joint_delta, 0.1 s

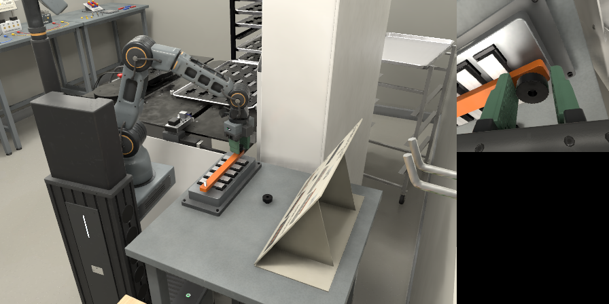R joints 74 10 110 0 60 -140, 166 -384 987, 0 0 -100, 91 -41 0, 38. Torso joints 448. Base. Camera -981 -821 1660, 80 34 -49, 37 -93 -3

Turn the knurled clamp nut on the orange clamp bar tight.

R500500501500499255500 B500500500
